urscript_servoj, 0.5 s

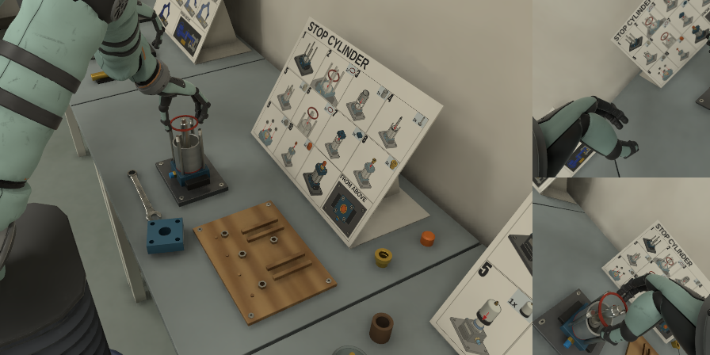R joints 152 19 -119 104 106 -54 125, 463 99 148, 0 1 -100, 100 7 0, 53, tips 12 7 104, 21 73 106, 5 71 105. L joints 65 107 -36 127 107 -77 71, 470 331 213, 0 0 -100, -100 0 0, 30, tips 13 -18 105, 20 -61 106, 5 -60 105. Torso joints 165. Camera 221 -711 687, 36 68 -64, 88 -47 0
servoj([2.6610, 0.3331, -2.0713, 1.8138, 1.8468, -0.9463, 2.1842]) # right
rq_move(88) # right
set_thumb([0.012, 0.007, 0.104]) # right
set_index([0.021, 0.073, 0.106]) # right
set_middle([0.005, 0.071, 0.105]) # right
servoj([1.1385, 1.8759, -0.6282, 2.2206, 1.8741, -1.3507, 1.2440]) # left
rq_move(160) # left
set_thumb([0.013, -0.018, 0.105]) # left
set_index([0.020, -0.061, 0.106]) # left
set_middle([0.005, -0.060, 0.105]) # left
set_torso([0.165])

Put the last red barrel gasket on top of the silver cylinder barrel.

servoj([2.6332, 0.2962, -2.0951, 1.8225, 1.7740, -0.9207, 2.2531]) # right
rq_move(99) # right
set_thumb([0.013, 0.010, 0.104]) # right
set_index([0.020, 0.072, 0.106]) # right
set_middle([0.005, 0.070, 0.105]) # right
rq_move(159) # left
